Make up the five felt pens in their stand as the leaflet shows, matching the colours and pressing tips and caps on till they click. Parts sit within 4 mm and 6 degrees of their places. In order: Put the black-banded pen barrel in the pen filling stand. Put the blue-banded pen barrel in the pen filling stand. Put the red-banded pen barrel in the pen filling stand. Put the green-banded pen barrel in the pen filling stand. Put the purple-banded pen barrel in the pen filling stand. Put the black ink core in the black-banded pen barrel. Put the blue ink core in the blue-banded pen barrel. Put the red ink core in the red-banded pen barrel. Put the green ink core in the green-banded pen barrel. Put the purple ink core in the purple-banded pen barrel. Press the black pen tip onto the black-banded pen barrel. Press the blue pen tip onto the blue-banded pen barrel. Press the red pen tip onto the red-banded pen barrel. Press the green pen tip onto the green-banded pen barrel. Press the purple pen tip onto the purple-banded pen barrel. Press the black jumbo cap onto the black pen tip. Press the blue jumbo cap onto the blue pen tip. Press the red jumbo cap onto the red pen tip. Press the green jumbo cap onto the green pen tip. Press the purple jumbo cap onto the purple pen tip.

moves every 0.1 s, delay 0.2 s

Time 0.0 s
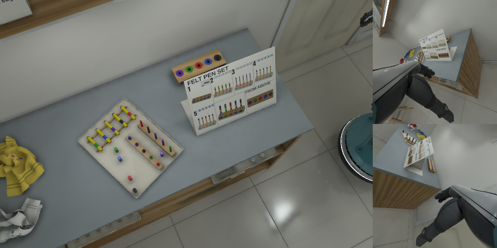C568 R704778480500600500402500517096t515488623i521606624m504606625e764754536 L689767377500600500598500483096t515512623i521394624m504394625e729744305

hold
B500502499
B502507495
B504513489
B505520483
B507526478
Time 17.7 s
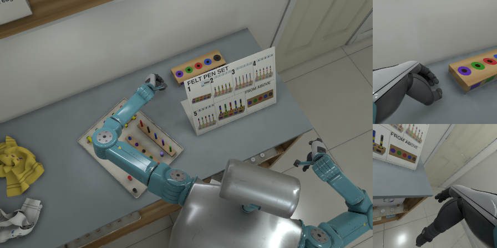C568 R625813344500600500539500592096t515488623i521606624m504606625e666803284 L471838438552583520544493411021t517462620i520427625m504426624e426778343

L500500500t500498501i500505500m500504501
Lt500497500i500506500m500505500
Lt500496500i500506501
Li500505500m500506500
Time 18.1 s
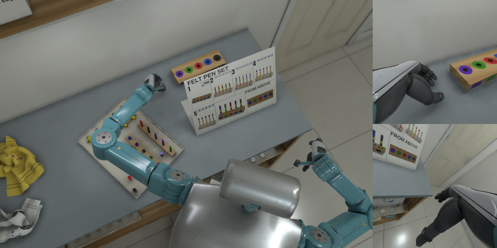C568 R625813344500600500539500592096t515488623i521606624m504606625e666803284 L470838437553583519544493410035t515470625i521415625m504426626e426778342

Lt500497500i500505500m500505500
Lt500497500i500505500m500505500
Lt500496500i500505500m500505500
Li500505500m500505500
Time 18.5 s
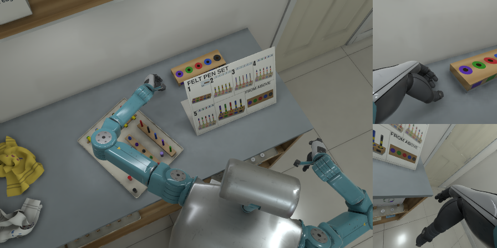C568 R625813344500600500539500592096t515488623i521606624m504606625e666803284 L470838437553583519544493411025t515467625i521421625m504432626e426778342

Lt500496500i500505500m500505500
Lt500496500i500505500m500505500
Lt500496500i500505500m500505500
Lt500496500i500505500m500505500
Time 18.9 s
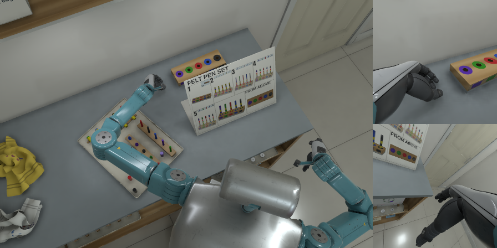C568 R625813344500600500539500592096t515488623i521606624m504606625e666803284 L470838437553583519544493411014t515462625i521428625m504439625e426778342

Lt500496500i500505500m500506500
Li500505500m500506500
Li500505500
Lt499504501i500498501m500505498
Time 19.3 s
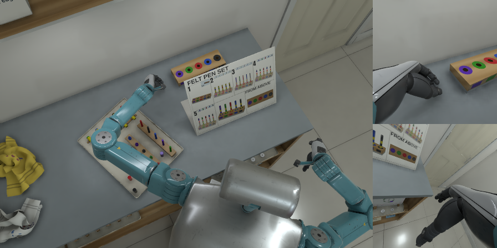C568 R625813344500600500539500592096t515488623i521606624m504606625e666803284 L470838437553583519544493410004t516458625i521433625m504444626e426778342

Lt499520503i499483503m501511486
Lt499536502i496468501m502514467
Lt501542500i496467499m502507458
Lt501537496i496477496m501499466
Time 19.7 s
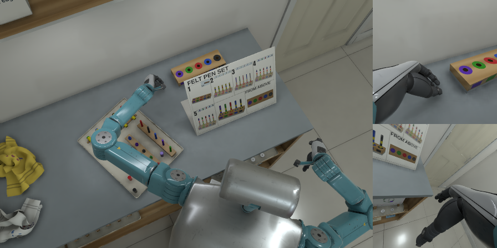C568 R625813344500600500539500592096t515488623i521606624m504606625e666803284 L470838437553583519544493410005t515462626i521432627m504452622e426778342

Lt500525495i497486496
hold
Lm500498497
Lm500498497
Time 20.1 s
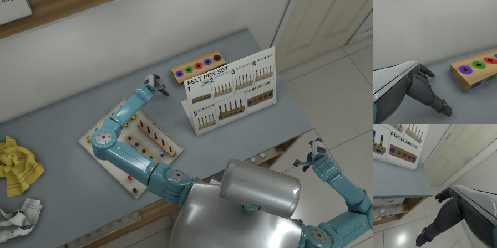C568 R625813344500600500539500592096t515488623i521606624m504606625e666803284 L470838437553583519544493410063t516506625i516399625m506459578e426778342

hold
hold
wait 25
L500499500500502501500t500492502i500507502
L500497500500505502500t500490503i500510503
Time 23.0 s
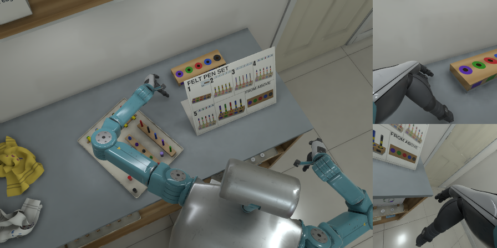C568 R625813344500600500539500592096t515488623i521606624m504606625e666803284 L470838437553583519544493411071t515512623i515395624m506456574e426778342

L501494501501509504500t500484503i500516503m500500498
L501491502501512506500t500497501i500503501m500501500
L502489502501514507500t500492501i500508501m500500498
L503489502500516508500t501485501i501514501m500500497
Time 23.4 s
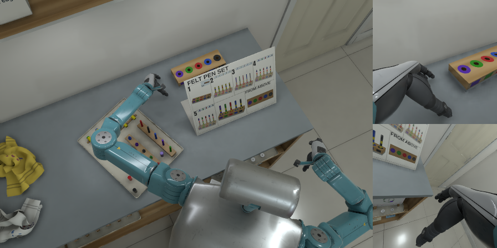C568 R625813344500600500539500592096t515488623i521606624m504606625e666803284 L470837437551584516538495408058t515503625i515405626m506456574e426778342

L504489502500518509500t501479501i501521501m500500497
L504489503501518509500t501484500i501515500m500500497
L505490503501518509500t499515498i499483498m500500503
L506489504501517509500t499521498m500500504
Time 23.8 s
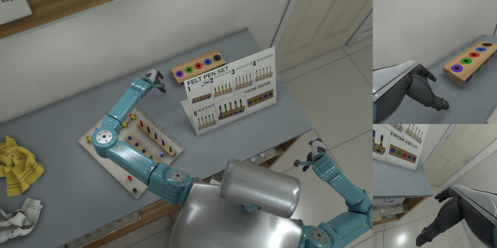C568 R625813344500600500539500592096t515488623i521606624m504606625e666803284 L471832438542591504513499401030t516485627i516423628m506456571e428778345

L507490504500517508500
L507491505500518508500i500494498
L508492504501518509500
L509492505501517509500
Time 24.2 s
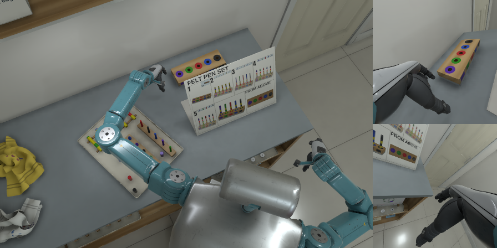C568 R625813344500600500539500592096t515488623i521606624m504606625e666803284 L473828439532595497490500400055t515501625i515404626m506457574e430780349

L510493505500517509500
L510495505500518509500
L510496505501518509500
L511498506501517508500
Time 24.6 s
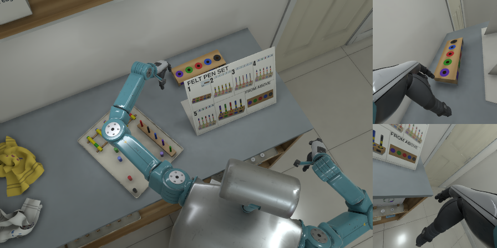C568 R625813344500600500539500592096t515488623i521606624m504606625e666803284 L476825441518598491465497406058t515503625i515404625m506456574e436781355

L511501506501517508500
L510504505501517509500
L507506503501515508500
L504508501500513507500
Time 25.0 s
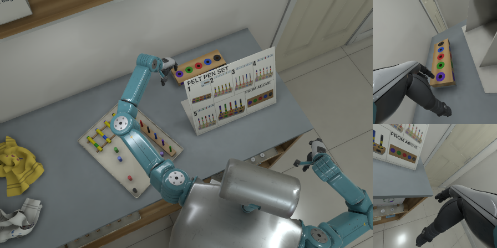C568 R625813344500600500539500592096t515488623i521606624m504606625e666803284 L480825443503599489443493418059t515503625i515403625m506456574e443782362

L502506500500509505500
L501503500500505503500
L500502500500502501500
L500502500
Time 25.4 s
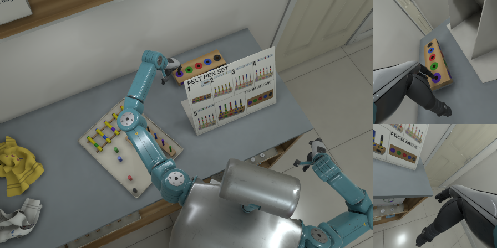C568 R625813344500600500539500592096t515488623i521606624m504606625e666803284 L482828444490599490429486431059t515503625i515403625m506456574e449783366

hold
hold
hold
hold
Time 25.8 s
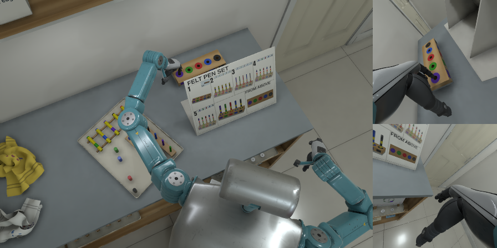C568 R625813344500600500539500592096t515488623i521606624m504606625e666803284 L482828444490599490428486432059t515503625i515403625m506456574e449783366

hold
L500502501
L500504501
L501505501e500498500
L501505500
L500505500
L500507500
